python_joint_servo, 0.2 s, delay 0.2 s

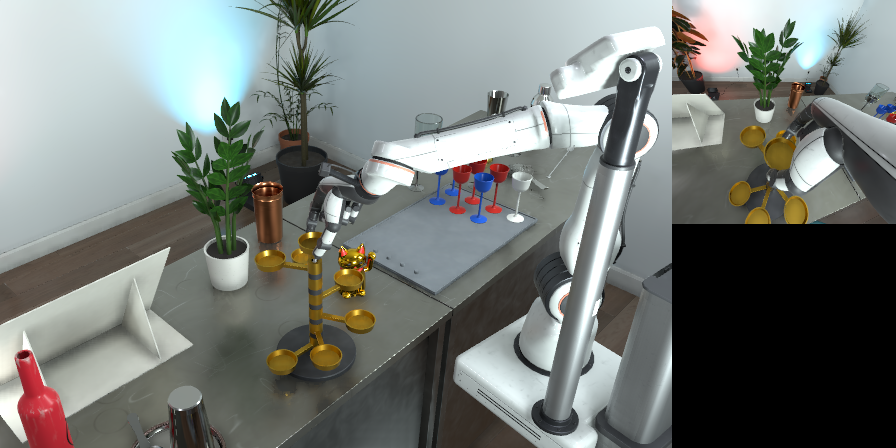R joints -53 -11 117 -56 60 88, 456 356 323, 15 37 -92, 91 -42 -2, 41, tips 21 25 177, 21 110 178, 9 64 89, -15 60 80, -31 60 72. Torso joints 585. Base. Camera -532 1072 1115, 67 -52 -53, -61 -79 0
arm.servo_j([-0.918, -0.197, 2.038, -0.979, 1.053, 1.542])
arm.gripper.move(0.041)
arm.move_thumb(0.021, 0.025, 0.177)
arm.move_index(0.021, 0.110, 0.178)
arm.move_middle(0.009, 0.064, 0.089)
arm.move_ring(-0.015, 0.060, 0.080)
arm.move_little(-0.031, 0.060, 0.072)
torso.move(0.585)
base.move(0.000, 0.000, 0.000)

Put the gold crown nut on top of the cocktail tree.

arm.servo_j([-0.917, -0.192, 2.060, -0.985, 1.027, 1.570])
arm.gripper.move(0.026)
arm.move_thumb(0.022, 0.037, 0.175)
arm.move_index(0.023, 0.098, 0.176)
arm.move_ring(-0.015, 0.061, 0.079)
